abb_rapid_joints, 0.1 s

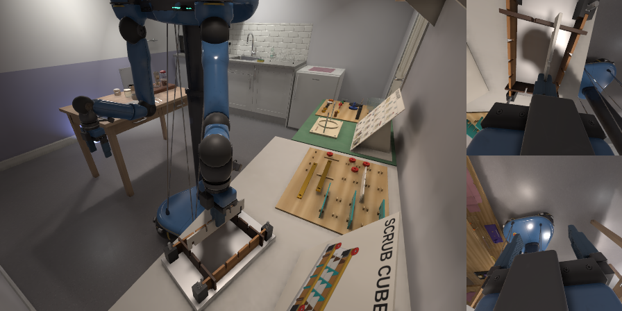R joints 4 -4 119 0 -115 -4, 395 -237 880, 0 0 -100, 0 -100 0, 94. L joints 29 32 79 0 -111 -49, 546 479 932, 0 0 -100, -33 -94 0, 3. Torso joints 701. Base. Camera 902 692 1400, -77 -37 -53, -44 90 1
T_ROB_R: MoveAbsJ [3.9,-3.9,119.3,0.0,-115.1,-3.9], vmax, fine, tool0;
T_ROB_R: g_MoveTo 94.0;
T_ROB_L: MoveAbsJ [29.4,32.2,78.5,-0.2,-110.6,-48.8], vmax, fine, tool0;
T_ROB_L: g_MoveTo 3.3;
Set_torso [701.3];
Set_base [0.0,0.0,0.0];

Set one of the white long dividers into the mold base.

T_ROB_R: MoveAbsJ [3.8,-4.0,119.4,0.0,-115.2,-3.9], vmax, fine, tool0;
T_ROB_L: MoveAbsJ [28.8,32.0,77.5,-0.1,-109.4,-49.0], vmax, fine, tool0;
T_ROB_L: g_MoveTo 0.0;
Set_base [0.0,-0.2,0.0];
